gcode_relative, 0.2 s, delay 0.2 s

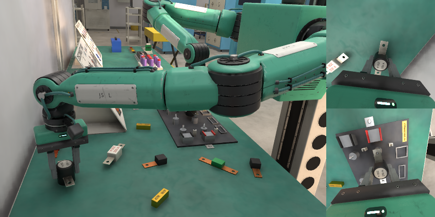R 349 -74 850, 0 -1 -100, -100 0 0, 41. L 781 238 831, 0 1 -100, 96 27 0, 41. Base. Camera 693 830 1229, -23 -90 -38, -97 23 4

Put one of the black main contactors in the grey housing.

T1 G91 G1 X-0.2 Y-0.8 Z-2.9 A0.0 B0.0 C0.0 S31.4
T2 G91 G1 X0.0 Y0.0 Z0.0 A0.0 B0.0 C0.0 S31.2
